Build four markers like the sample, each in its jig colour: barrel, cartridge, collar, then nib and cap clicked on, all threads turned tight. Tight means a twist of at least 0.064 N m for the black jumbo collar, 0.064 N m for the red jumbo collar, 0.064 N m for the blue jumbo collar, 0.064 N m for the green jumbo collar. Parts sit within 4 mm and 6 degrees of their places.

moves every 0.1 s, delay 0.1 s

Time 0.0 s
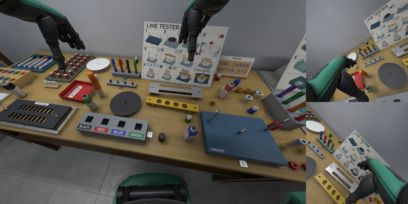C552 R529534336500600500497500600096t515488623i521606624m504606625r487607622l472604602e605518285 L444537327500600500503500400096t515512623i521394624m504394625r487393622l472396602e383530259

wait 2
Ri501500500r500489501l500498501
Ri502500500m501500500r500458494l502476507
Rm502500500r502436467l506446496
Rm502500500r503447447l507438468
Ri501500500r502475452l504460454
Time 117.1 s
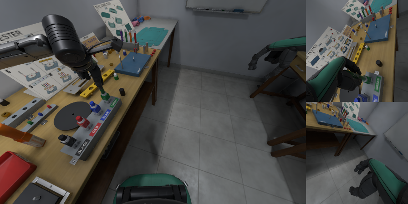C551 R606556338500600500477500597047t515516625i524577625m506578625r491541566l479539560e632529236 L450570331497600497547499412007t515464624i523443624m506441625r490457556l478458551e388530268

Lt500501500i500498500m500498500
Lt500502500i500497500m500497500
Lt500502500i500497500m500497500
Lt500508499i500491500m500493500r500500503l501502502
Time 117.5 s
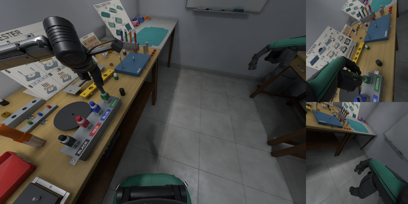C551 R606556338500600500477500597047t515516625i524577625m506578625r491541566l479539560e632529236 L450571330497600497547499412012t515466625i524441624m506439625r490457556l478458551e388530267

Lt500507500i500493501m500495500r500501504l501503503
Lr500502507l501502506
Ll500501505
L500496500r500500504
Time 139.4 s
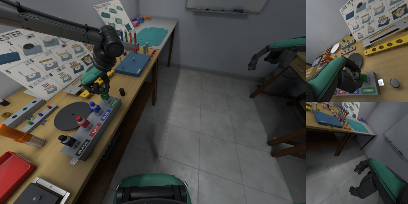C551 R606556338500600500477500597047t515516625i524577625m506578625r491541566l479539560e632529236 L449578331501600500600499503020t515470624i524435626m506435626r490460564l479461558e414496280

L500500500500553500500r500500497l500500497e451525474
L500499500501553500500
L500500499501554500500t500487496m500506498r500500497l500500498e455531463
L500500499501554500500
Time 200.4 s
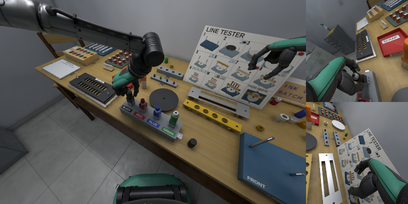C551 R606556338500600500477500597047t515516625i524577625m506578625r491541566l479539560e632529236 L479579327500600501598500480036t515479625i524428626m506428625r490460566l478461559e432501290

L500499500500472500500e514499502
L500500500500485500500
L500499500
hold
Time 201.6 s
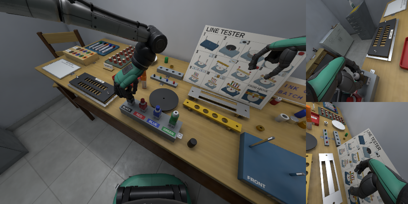C551 R606556338500600500477500597047t515516625i524577625m506578625r491541566l479539560e632529236 L478578327500600500594500533023t515473625i524436626m506434625r490460566l478461559e438500291

L500500499500525500500t500496499i499505499m500501500
L501501499500542500500t501490498i499507498m500502499r500500499l501500499
L501500499500550500500t501485497i499509498m500504498r500500497l501500497e482487489
L500500499500551500500t501484496i498509497m500505497
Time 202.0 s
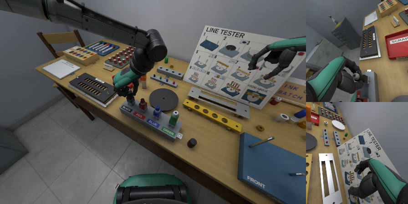C551 R606556338500600500477500597047t515516625i524577625m506578625r491541566l479539560e632529236 L479578327500600500599500488021t515472625i524438626m506436626r490460565l479461559e436497289

L500501500500551500500i498510497r500500497e470489485
L500500500500551500500r500500497l501499497
L500500499500551500500t501486496e460497481
L500501499500551500500r500500497
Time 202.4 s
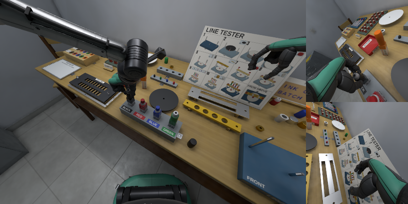C551 R606556338500600500477500597047t515516625i524577625m506578625r491541566l479539560e632529236 L479578327500600500563500422020t515471625i524438626m506436625r490460561l479461555e424493283

L499501499500551499500r500500497l500500498e454509476
L499501499500551499500e450523476
L499501499500550499500e451533477
L498501500500548500500r500499498l500499498e459534479
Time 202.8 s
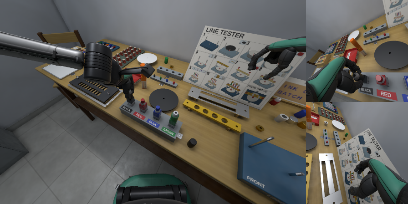C551 R606556338500600500477500597047t515516625i524577625m506578625r491541566l479539560e632529236 L479578326500600500491500400020t515471625i524438626m506436625r490460559l479460553e404497273

L498501500500544500500
L499501501499540499500
L499501501499538499500r499499499l500499499
L499501501500538499500e491526501
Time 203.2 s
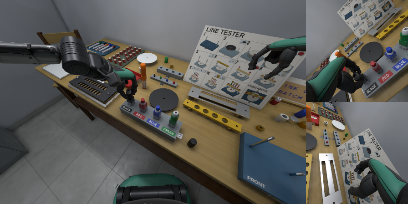C551 R606556338500600500477500597047t515516625i524577625m506578625r491541566l479539560e632529236 L479578326499600500432500426020t515471625i525438626m506436625r491459557l479459551e392508266

L498501501500538499500
L498501500499540500500m500505499r500498499
L499501500500545500500
L500501500500549500500
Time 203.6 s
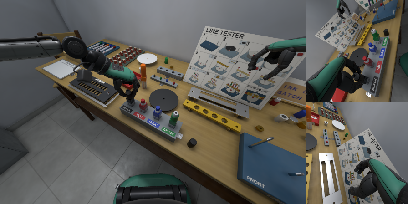C551 R606556338500600500477500597047t515516625i524577625m506578625r491541566l479539560e632529236 L478579327499600500403500476020t515471625i524438626m507436625r490458556l478458551e391518268

L500500501500551500500
L500500501500552500500e531509532
L500500500499552500500
L500500500500552501500e540502530
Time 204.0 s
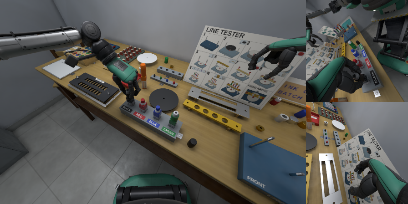C551 R606556338500600500477500597047t515516625i524577625m506578625r491541566l479539560e632529236 L478578327501600500413500549020t515471625i524438626m507436625r490457556l478458551e400523280

L500500500500552501500
L500500500500547501500e539498521
L500500500500537501500
L500500501500525501500
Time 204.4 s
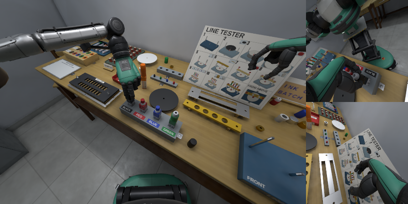C551 R606556338500600500477500597047t515516625i524577625m506578625r491541566l479539560e632529236 L478578327501600500467501594020t515472625i525438626m507436625r490457556l478458551e416525291

L500500500500512501500
hold
hold
L500500500500496500500t501492498i499505498m500503499
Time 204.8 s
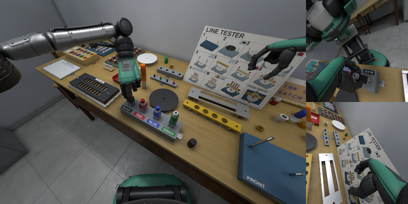C551 R606556338500600500477500597047t515516625i524577625m506578625r491541566l479539560e632529236 L478579327500600500482500598020t515472625i525438626m507436625r490457556l478458551e421525293

L500500500500490500500t500499500i500501500m500501500
L500500500501474500500t500501500i500499500m500499500e481498492
L499500499501458500500t500501500i500498500m500498500
L498500499500450500500t500502500i500498500m500497500e461498478
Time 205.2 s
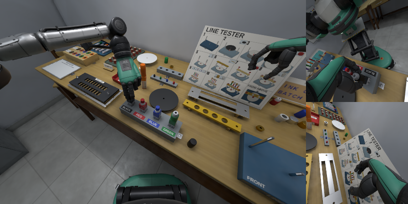C551 R606556338500600500477500597047t515516625i524577625m506578625r491541566l479539560e632529236 L479578327500600501456499590023t514473625i525437626m507435626r490457556l478458551e417524291

L499500499499448500500t500502500i500497500m500497500
L500500499500448500500t501507500i499490500m500493500r500501502l500501501e462496471
L500500499500448499500t501504499i499492499m500495499r500502506l500502505
L500499500500448499500m500497500r500501505l500502504e469490468
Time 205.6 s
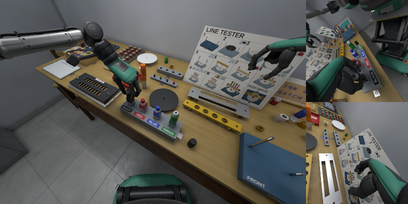C551 R606556338500600500477500597047t515516625i524577625m506578625r491541566l479539560e632529236 L478579327499600500406499535033t515478625i524430626m507430626r490458557l478459551e401523281

L500499500501449499500i500499499r500501503l501501506
L500499499501453500500r500502504e483481476
L501500499500458500500l501500504e492476482
L501500500500460499500l500500502
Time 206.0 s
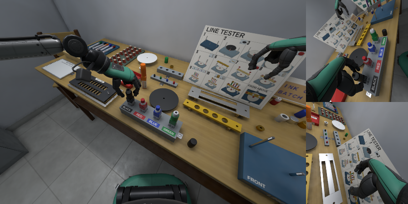C551 R606556338500600500477500597047t515516625i524577625m506578625r491541566l479539560e632529236 L478578327499600500404499471036t515478624i524428625m507428626r490459561l479461557e391517269

L500499500501461500500r500500502e499487493
L500500499500462500500l500500501e499502500
L500500500500459500500e503507508
L500500501500454500500r500499501
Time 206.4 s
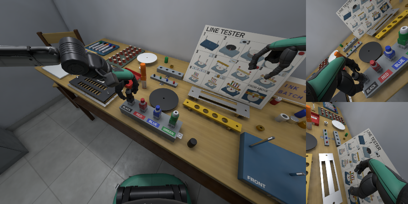C551 R606555338500600500477500597047t515516625i524577625m506578625r491541566l479539560e632529236 L478579326500600499442499419036t515478624i524428625m507428626r490461565l479461559e390512266

L501499501501450500500
L501499501500448501500
L501499501500448501500e541487533
L500500501500448501500
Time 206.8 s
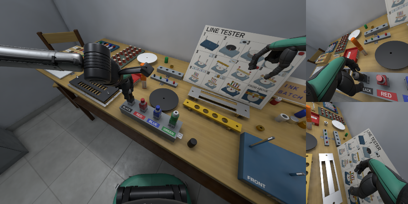C551 R606556338500600500477500597047t515516625i524577625m506578625r491541566l479539560e632529236 L479578326501600500512500401036t515478624i524428625m507428626r490460566l479461560e398511275

L500499500500448501500e546488527
L500500499499449501500
L500499500499449501500e542496519
L501500500499448501500e543486512
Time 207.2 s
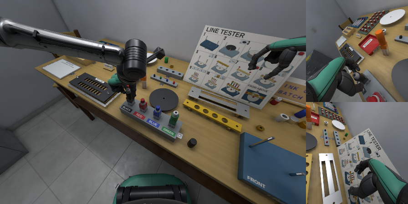C551 R606556338500600500477500597047t515516625i524577625m506578625r491541566l479539560e632529236 L478578327501600500577500436036t515478624i524428625m507428626r490460566l479461560e416507287

L501499499499448501500e544479506
L500498499499448500500e539483503
L500498500500455500500
L500500500500466500500e517500503
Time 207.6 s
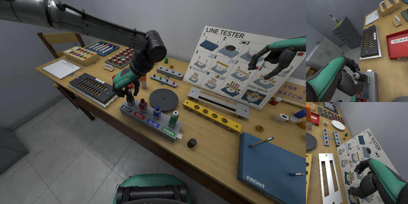C551 R606556338500600500477500597047t515516625i524577625m506578625r491541566l479539560e632529236 L478579327500600500600500508036t515478624i524428625m507428626r490460566l479461560e434501290

L500500500500479500500e512496500
L500499500500491500500
hold
hold
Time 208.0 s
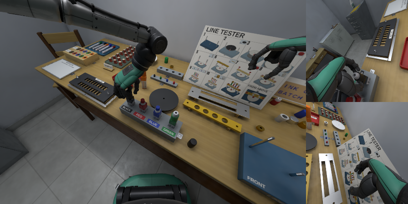C551 R606556338500600500477500597047t515516625i524577625m506578625r491541566l479539560e632529236 L479578327500600500594500534036t515478624i524428625m507428626r490460566l479461560e439500291

hold
Lt500501501m500501500
L499500500t500496501i500505500m500506500
hold
Lt500494500m500506500
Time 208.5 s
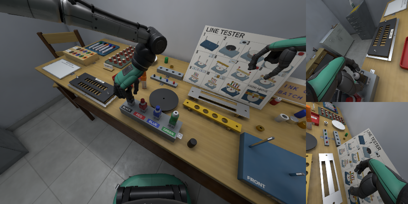C551 R606556338500600500477500597047t515516625i524577625m506578625r491541566l479539560e632529236 L478579327500600500594500534032t515477625i524430625m507431626r490460566l479461560e439500291

Lt500494500i500505500m500506500
Lt500494500m500506500
Lt500500499i500505500m500501499
Lt500500499i500505500
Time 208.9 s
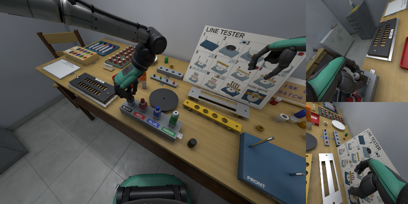C551 R606556338500600500477500597047t515516625i524577625m506578625r491541566l479539560e632529236 L478579327500600500594500534023t515473625i524435625m507436626r490460566l479461560e439500291

Lt500497499i500501500m499502499
Lt501490498i499501499m499505499l500500499
Lt501486498i499502499m499507499r500500497l500500497
Li499504499m500506498l501500497
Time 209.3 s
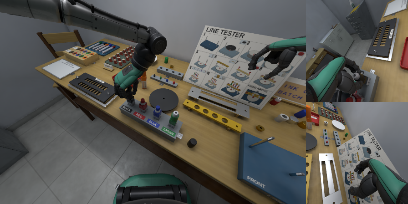C551 R606556338500600500477500597047t515516625i524577625m506578625r491541566l479539560e632529236 L478579327500600500594500534021t515472624i524436625m506437626r490460566l479461559e439500291

Lt501489498r500500497
L499500500500502500500m500507497r500500497l501499498
L499500500500505500500l501500498
L500500500500519500500e497493496
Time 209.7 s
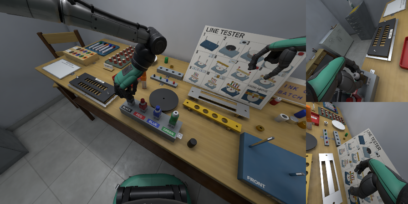C551 R606556338500600500477500597047t515516625i524577625m506578625r491541566l479539560e632529236 L478579327500600500595500533020t515472625i524436626m506437626r490460562l479460556e438500291

L500500500500537500500t500488497r500500497l500500498
L500500500500547500500l500500498e485485489
L500500499500550500500i499505498m500507497l500500498
L500500499500551500500t500486496i499506498m500508497r499499498l500499498
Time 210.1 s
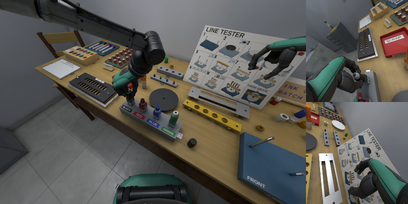C551 R606556338500600500477500597047t515516625i524577625m506578625r491541566l479539560e632529236 L478578327500600500597500477020t516472625i524436626m506437626r491460559l479460553e435496288

L500500500500551500500e468491484
L500500500500551500500r500499498
L500500499500551500500t499486496r500499499l500499499e459499479
L500501499500551499500
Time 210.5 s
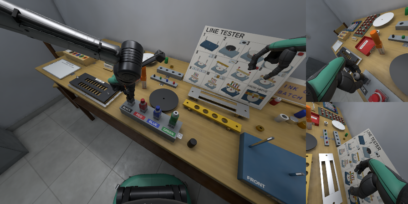C551 R606556338500600500477500597047t515516625i524577625m506578625r491541566l479539560e632529236 L478579327500600500561500421020t516471625i524436625m506437626r490459557l479459552e421492281

L500501499500551499500e449520477
L499501499500551500500r500499499e449533478
L499501499500551500500
L499501500500547499500
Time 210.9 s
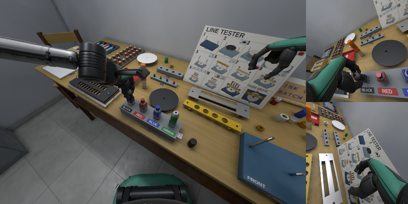C551 R606556338500600500477500597047t515516625i524577625m506578625r491541566l479539560e632529236 L479578326499600500489500401020t515471625i524436625m506437626r490458557l478458551e401500271

L499501500500541499500
L499501501500537499500e488517494
L499501501499537500500e488529500
Re500500500 L498501501499538500500e491538505
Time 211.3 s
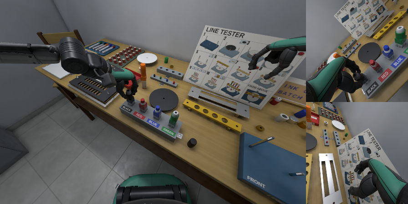C551 R606556338500600500477500597047t515516625i524577625m506578625r491541566l479539560e632530236 L478579327500600500427500432020t515471625i524436625m506437626r490458556l478458551e391508266

L498501500500540500500e498538510
L499501500500544500500
L499501500499549500500
L500501500500552500500
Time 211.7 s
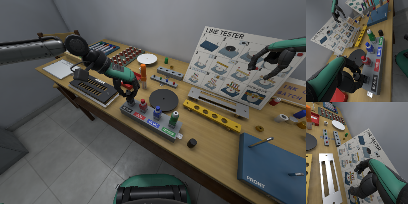C551 R606556338500600500477500597047t515516625i524577625m506578625r491541566l479539560e632529236 L478579327500600500401500487020t515471625i524436625m506437626r490458556l478458551e391523270

L500501500500552500500
L500500500500552500500
L500500500500552500500e539502531
L500500501500552501500e541497528
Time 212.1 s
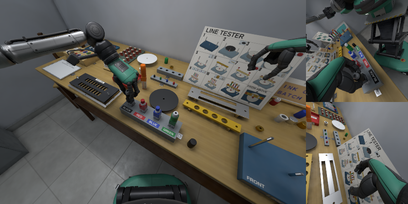C551 R606556338500600500477500597047t515516625i524577625m506578625r491541566l479539560e632529236 L478579327501600500420501560020t515471625i524436625m506437626r490458556l478458551e402528282

L500500501500550502500e542492524
L500500500500541501500m499509496r499499500
L500500500500529501500
L500500500500515501500
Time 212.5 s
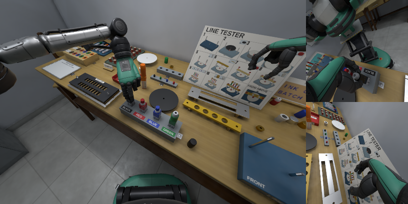C551 R606556338500600500477500597047t515516625i524577625m506578625r491541566l479539560e632529236 L478579327501600500474501597020t515471625i524436625m506437625r490457556l478458551e417526292

hold
hold
Lt500487497
L500500500500497500500t500494499i500502500m500504499
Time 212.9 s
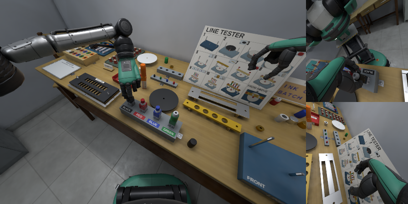C551 R606556338500600500477500597047t515516625i524577625m506578625r491541566l479539560e632529236 L478579327500600500482500598020t515471625i524436625m506437625r490457556l478458551e421527293

L500500500500491500500t500501500i500499500m500499500
L499500499500474500500e480499491
L499500499500457500500t500501500i500498500m500498500
L498500499500448500500t500502500i500498500m500498500e459499477
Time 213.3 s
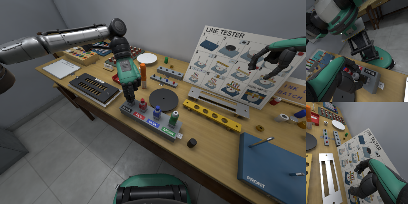C551 R606556338500600500477500597047t515516625i524577625m506578625r491541566l479539560e632529236 L478579327500600500456500590023t514473625i524435625m506436626r490457556l478458551e417527291

L499500499500447500500t500503500i500496500m500497500
L500499499500447500500t501506499i500494500m500492499r500500503l500501503e461496470
L500499499500446500500t501504499m500494499r500500504
L500499499501446499500r500501504l501502506e469489467
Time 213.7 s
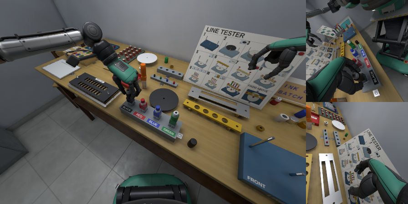C551 R606556338500600500477500597047t515516625i524577625m506578625r491541566l479539560e632529236 L478579327499600500405499532032t515477625i524430625m506430625r490457558l478459552e400525280

L500500499501448499500r501504505
L500499499501452499500r501503504l500500503e485481477
L501500500500456499500r500502503l500500502
L501499500500459500500r500500502l500500502
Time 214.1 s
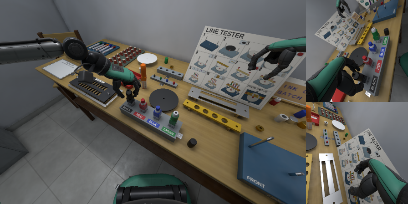C551 R606556338500600500477500597047t515516625i524577625m506578625r491541566l479539560e632529236 L478579327499600500409499460036t515478624i524428625m506428625r490461563l478460557e390520268

L501499499500461500500
L501500499501461500500r500499502e500504504
Re500501501 L500500500500456500500e506512512
L499500502500450500500
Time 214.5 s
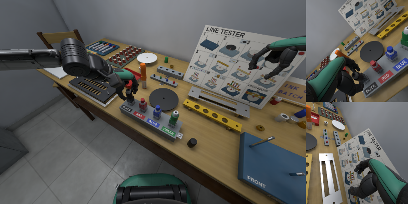C551 R606555338500600500477500597047t515516625i524577625m506578625r491541566l479539560e632529236 L478579326500600499447499415036t515479624i524428625m506428625r490460565l478461559e389516266

L500498502501448500500
L501499500501447501500
L501499500500454501500e537492531
L501499501500465501500
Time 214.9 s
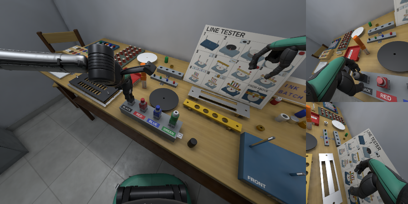C551 R606555338500600500477500597047t515516625i524577625m506578625r491541566l479539560e632529236 L478579326501600500520500402036t515479624i524428625m506428625r490460566l478461559e399515277

L500500500500479501500
hold
hold
Li500501500
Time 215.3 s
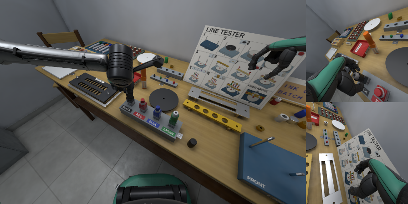C551 R606556338500600500477500597047t515516625i524577625m506578625r491541566l479539560e632529236 L478579327500600501544501410036t515479624i524428625m506428625r490460566l478461559e407515284

Lt500496500i500505500m501504500
L501500499
Li500505500
Lt500497500i500505500m500504500
Lt500497500i500505500m500504500
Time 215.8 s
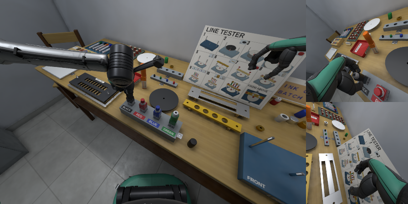C551 R606556338500600500477500597047t515516625i524577625m506578625r491541566l479539560e632529236 L479579327500600500544500410028t515475624i524433625m507431625r490460566l478461559e407514284

Li500505500m500504501
Lt500497501i500501500m500504501
Lt500502500m500505500
Lt500499499i499503499m500501499
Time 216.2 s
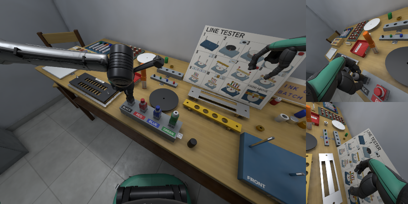C551 R606556338500600500477500597047t515516625i524577625m506578625r491541566l479539560e632529236 L479579327500600500544500410023t515474624i524437626m507435626r490460566l478461559e407514284

Lt500494498i499506499m500503498r500500499l501500499
Lt501489498i499506499r500500497l501500497
hold
Lm499503499r500500497
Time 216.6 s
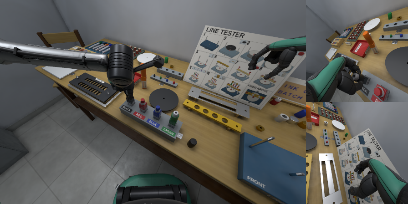C551 R606556338500600500477500597047t515516625i524577625m506578625r491541566l479539560e632529236 L479579327500600500544500410021t515474624i524438626m507437625r490460565l479460558e407515284

Li499506498m499504499r500500497l500500498
L500500500500502500500t501491498l500500498
L500500500500506500500r500500497l500500498
L499500499499519500500t501490497r500500497l500499498e483501488
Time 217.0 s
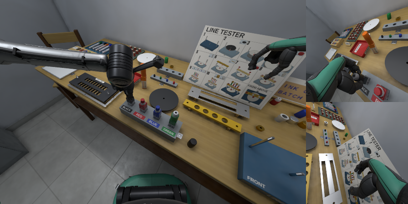C551 R606556338500600500477500597047t515516625i524577625m506578625r491541566l479539560e632529236 L479579327500600500542500409020t515473624i524438626m506437625r490460561l479460555e407515284

L499500499499536500500l500499498
L499501499500546499500t501489497i499507498m500504498r500499497l500499498e465507470
L499501499500549499500t501488497m500505498l500499498
L499500499500548500500t500488497
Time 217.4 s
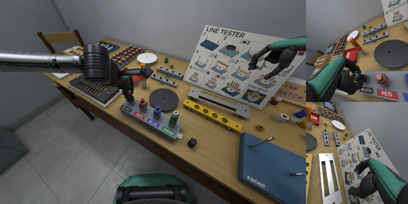C551 R606556338500600500477500597047t515516625i524577625m506578625r491541566l479539560e632529236 L479579326500600500489500401020t516472624i524438626m506437625r490459558l478459552e397516275

L500500499500546499500r499499499l500499499e482508479
L500500500500544499500
L499500500500543499500
L499500500500543499500r500498499
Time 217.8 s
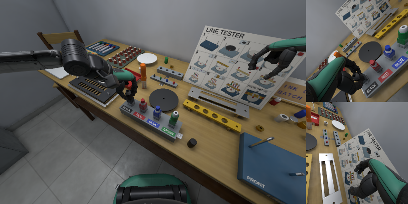C551 R606556338500600500477500597047t515516625i524577625m506578625r491541566l479539560e632529236 L478579326499600500429499430020t515472624i524438626m506437625r490459557l478458551e389520267

L499500501500544499500e504517509
L500500500499545500500
L500499500499547500500
L500499500500549500500t498489497i498508497
